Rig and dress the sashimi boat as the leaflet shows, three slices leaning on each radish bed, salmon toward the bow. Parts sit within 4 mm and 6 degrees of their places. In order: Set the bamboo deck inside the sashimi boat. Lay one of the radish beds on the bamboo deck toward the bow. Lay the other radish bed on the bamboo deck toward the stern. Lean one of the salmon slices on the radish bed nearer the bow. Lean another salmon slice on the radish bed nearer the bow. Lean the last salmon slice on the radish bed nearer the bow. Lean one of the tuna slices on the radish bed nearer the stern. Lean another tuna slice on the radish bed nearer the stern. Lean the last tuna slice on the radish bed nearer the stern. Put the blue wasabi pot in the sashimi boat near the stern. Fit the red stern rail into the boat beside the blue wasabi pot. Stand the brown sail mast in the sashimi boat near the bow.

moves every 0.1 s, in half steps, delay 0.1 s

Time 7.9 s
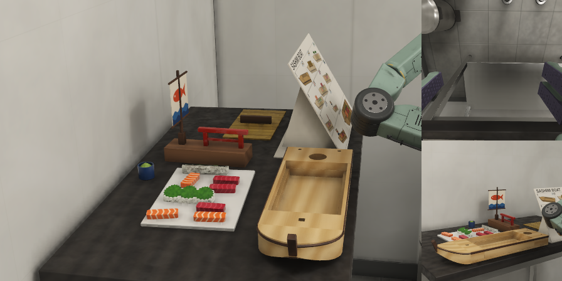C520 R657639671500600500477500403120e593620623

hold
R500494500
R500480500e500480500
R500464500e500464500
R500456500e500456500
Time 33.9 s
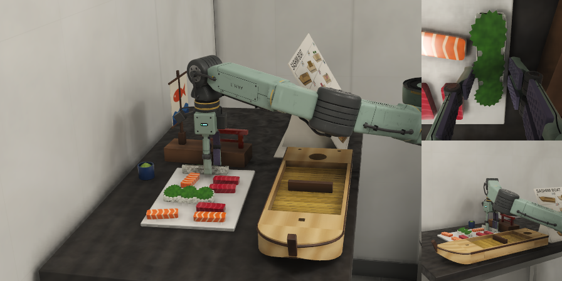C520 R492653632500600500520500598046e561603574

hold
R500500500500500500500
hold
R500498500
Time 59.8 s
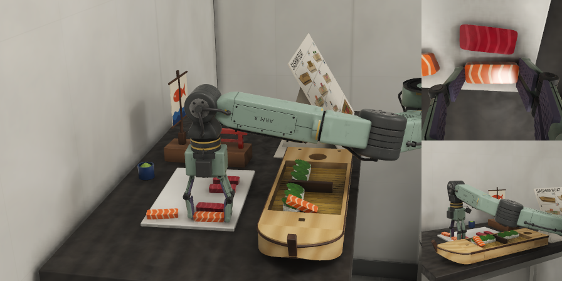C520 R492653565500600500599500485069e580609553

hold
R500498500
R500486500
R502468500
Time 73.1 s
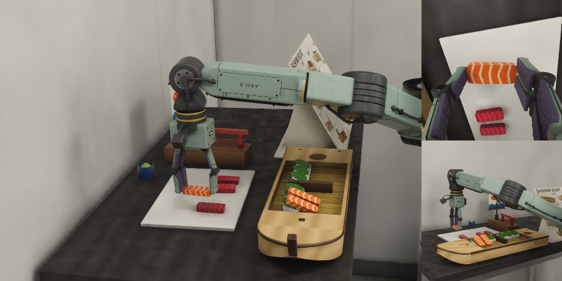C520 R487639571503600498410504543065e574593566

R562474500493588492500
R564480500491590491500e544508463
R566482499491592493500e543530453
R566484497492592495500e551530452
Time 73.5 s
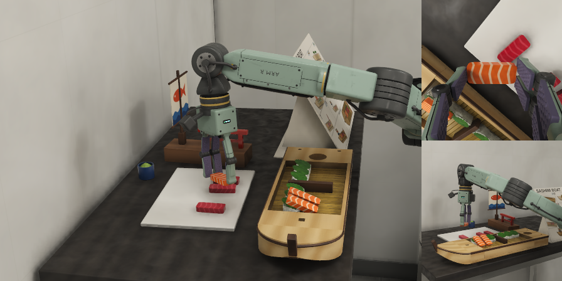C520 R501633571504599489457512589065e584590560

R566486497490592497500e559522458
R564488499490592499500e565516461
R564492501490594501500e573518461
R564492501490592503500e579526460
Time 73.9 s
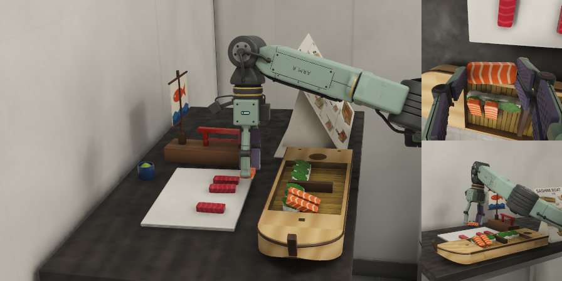C520 R516630571494598481525520595065e597595550

R566494499490592505500e584538462
R562496500492592505500e596524471
R562498502494592506500e599528477
R564498503497592508500e597548477
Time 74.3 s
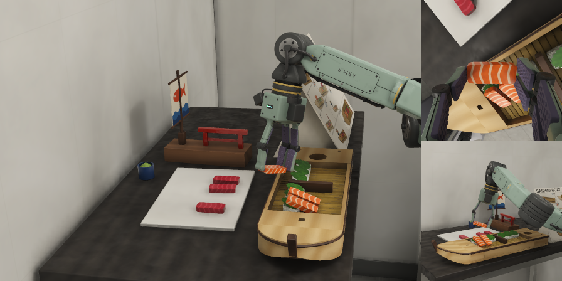C520 R530629571477596484579528554065e616600542

R560502502499588508500e591552484
R554510502501580508500e573564487
R548516503500570506500
R534528502500550504500
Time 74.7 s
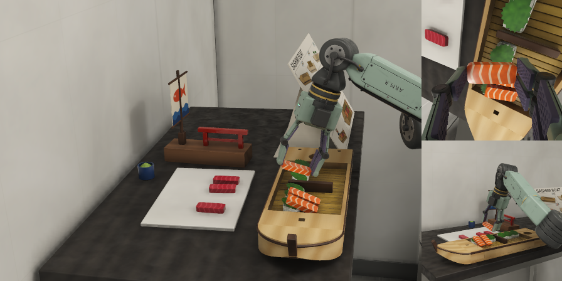C520 R543630571465594501594535497065e636612538

R522536502502532502500
R510532501502516500500
R502524500
R500514500
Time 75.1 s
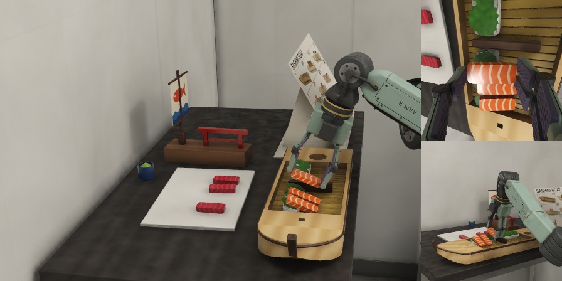C520 R547636572464593509590537477065e641625537

hold
hold
hold
R500510500
R500520500
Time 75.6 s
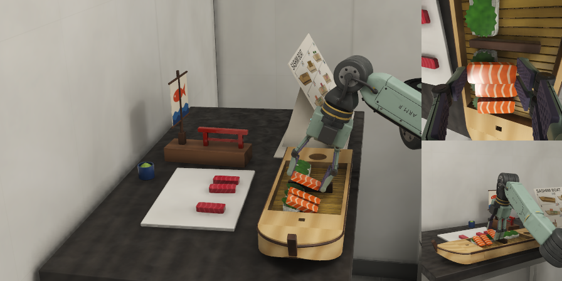C520 R547637572465593509590537477065e642626537

R500522500
R500520500
R500514500
R500508500500500500512
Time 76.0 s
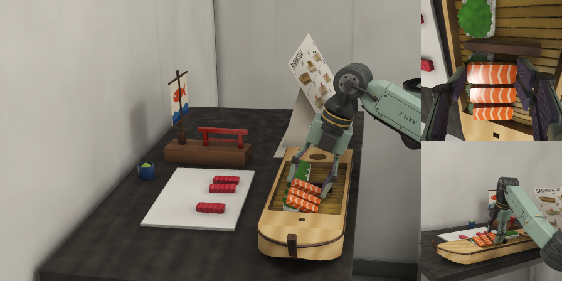C520 R547642572465593509590536478065e642629537

hold
hold
hold
R500498500
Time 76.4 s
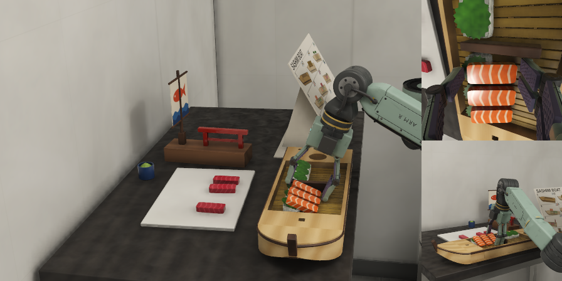C520 R547643572465593509590536477077e643629537

R504488500
R510474497
R514464497
R516456497
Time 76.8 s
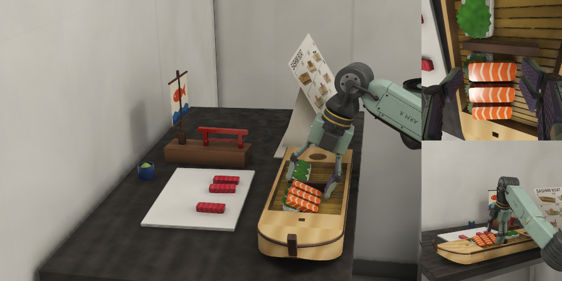C520 R548640571465593509590537478077e643628537

R506454502500500498500
R489456509500498496497e484440505
R458462527497496490500e450420505
R429472545497496484500e408416508
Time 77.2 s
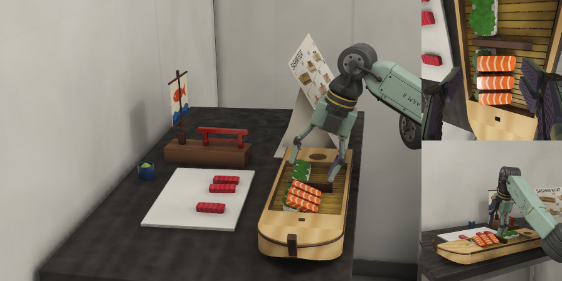C520 R549630572466594509591535478077e642619538

R408486557497496480500
R402500559495494480500
R398510561495494482500
R398516561495494482500
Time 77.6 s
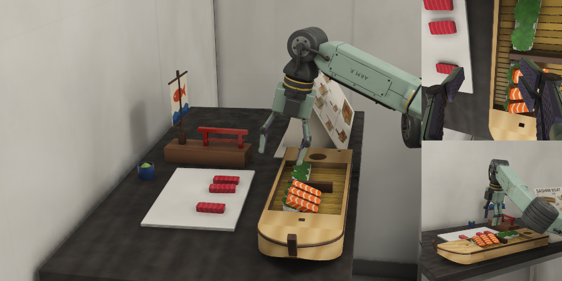C520 R531627583479598505596521481074e617602542

R402528559497494482500
R406540557497494482500
R421554546497494486500
R438564536497496490500
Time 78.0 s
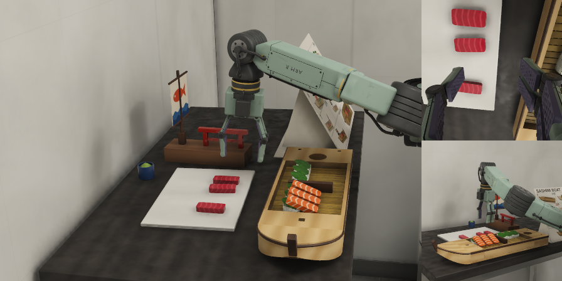C520 R510632596494600501599506484074e589596553

R461562521500498494500
R479556512
R492542505500500500500
R498526500
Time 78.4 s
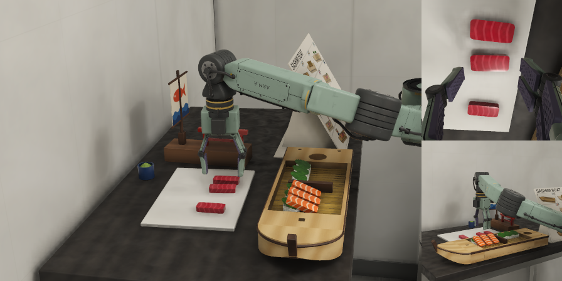C520 R500645602500600500599500487074e578601558

R500512500
hold
hold
hold
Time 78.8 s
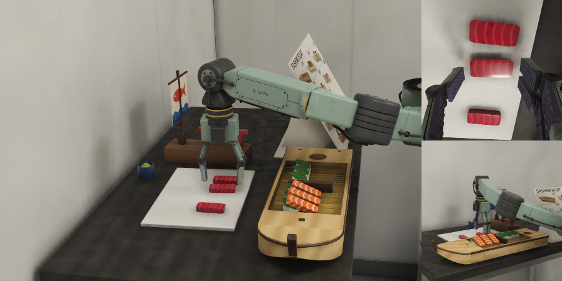C520 R500648602500600500599500486074e577602558

R500510500
R500520500
R500524500500502500500
R500518500
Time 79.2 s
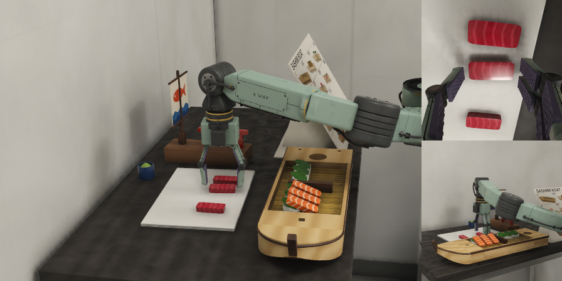C520 R500651602500600500599500486074e577603557

R500512500
R500506500500500500487
hold
hold
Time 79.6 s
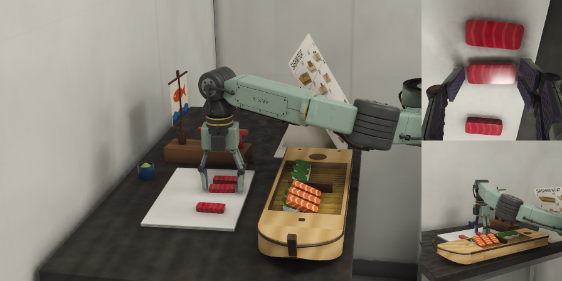C520 R500653602500600500599500486070e577605557

R500500500
R500498500
R500486500
R502470500
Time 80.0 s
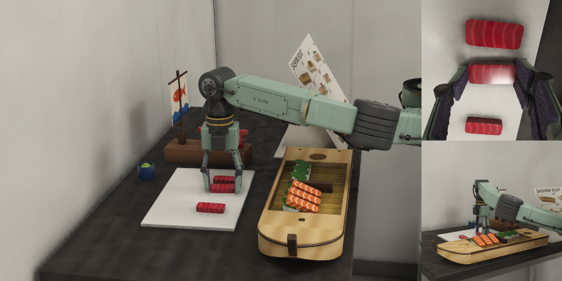C520 R500653602500600500599500486062e577605557

R518444495500500504500
R537426489501502508500
R567424481503504514500
R591436476503504518500
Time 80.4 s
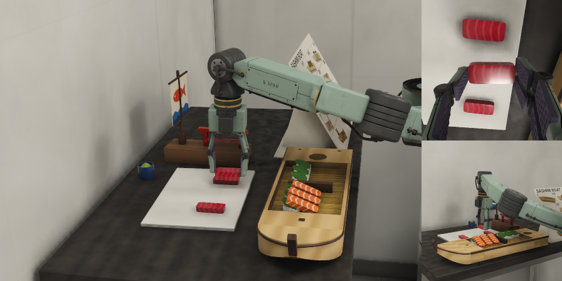C520 R505640600495600501599505484062e582600556

R606452470503506520500
R612464470504508522500
R616476468506506522500
R614484470506506522500
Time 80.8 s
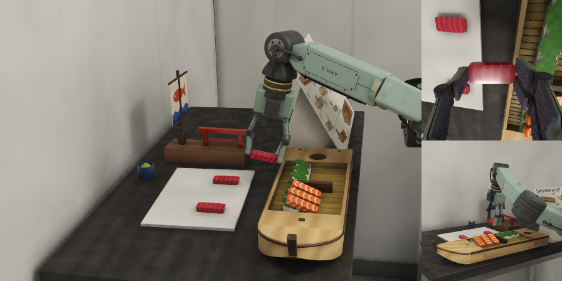C520 R529630594479598504596522480062e608599544

R600498473505506518500
R585512478505506514500
R557530486505504510500
R532540492502502504500e548544497
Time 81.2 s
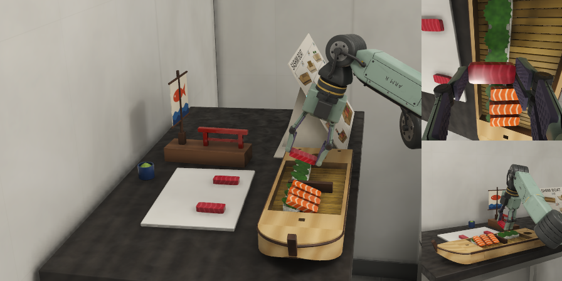C520 R549630589465593508591536478062e635612538

R514538497
R504526498
R500512500
hold
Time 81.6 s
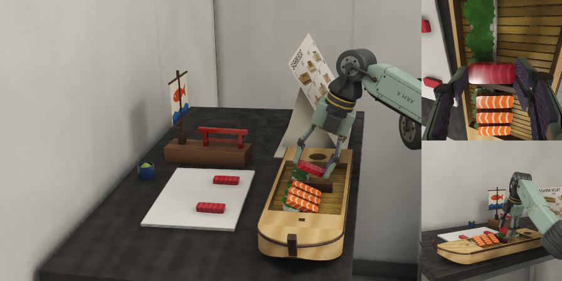C520 R552637588464593509590537477062e642619538

hold
hold
R500510500
R500522500
R500524500
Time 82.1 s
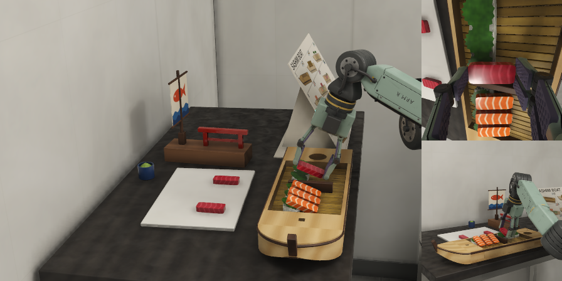C520 R552638588465593509590536477062e642620538

R500520500
R500512500
R500508500500500502509
hold
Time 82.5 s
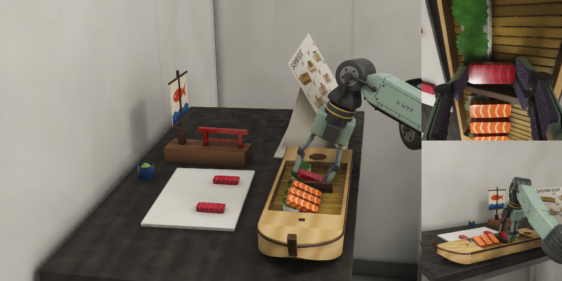C520 R552643588465593509590536477062e643623537

hold
hold
R500498500
R506484498
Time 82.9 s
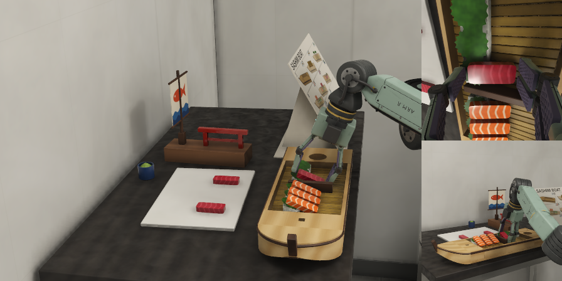C520 R552643588464593509590537477071e643623537

R512470497
R516462497
R514458497500500498500
R494458506500500496500
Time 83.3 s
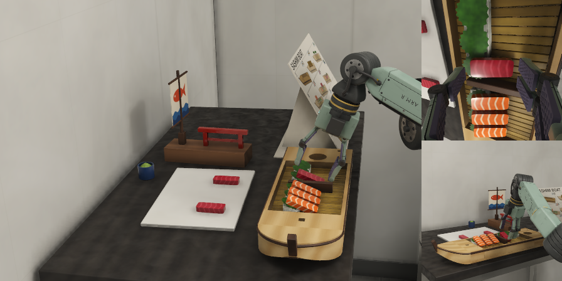C520 R554637587464593509590537477071e644621538

R469462518499500492503
R434478533497500486500
R407494547495500480500e377416519
R394504556494498478500
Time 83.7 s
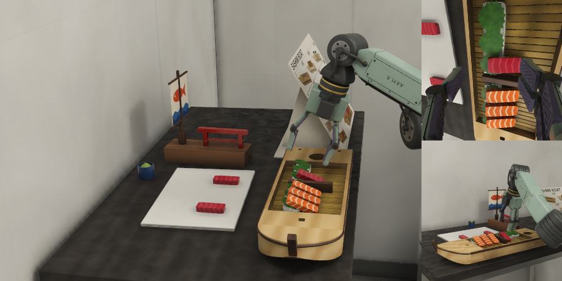C520 R548630591470595508592531477074e633610539

R388512558495498480500
R384522558495500480500
R388530556495500480500
R399538551495498484500
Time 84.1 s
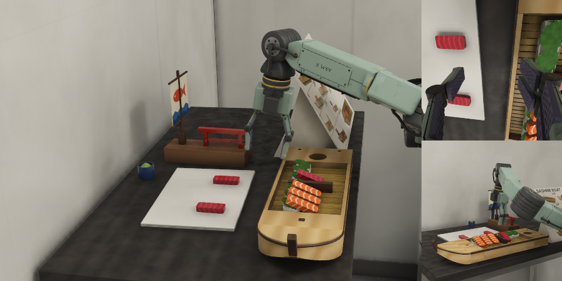C520 R524632603487599504596514477074e601596548

R413546542495498486500
R436554531497500490500
R461556519498500494500
R481542509
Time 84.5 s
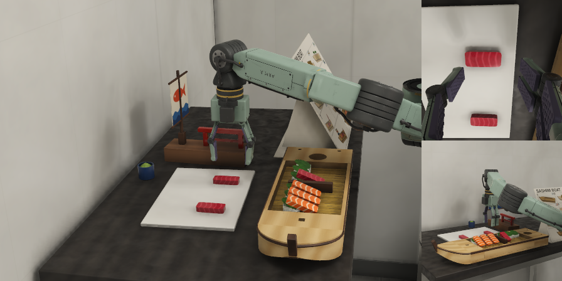C520 R505641613499600501597501477074e578597561

R494528504
R500514500
hold
hold
